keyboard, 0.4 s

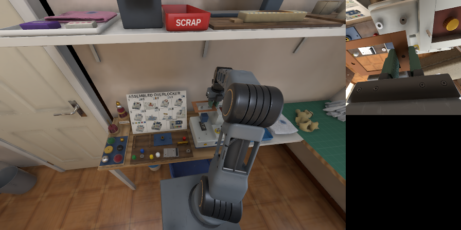R 241 461 523, 0 100 0, 99 0 11, 23. Base. Camera 749, 0 73 68, 100 0 0

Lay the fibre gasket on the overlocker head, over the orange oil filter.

> d99 r23 w21 x23
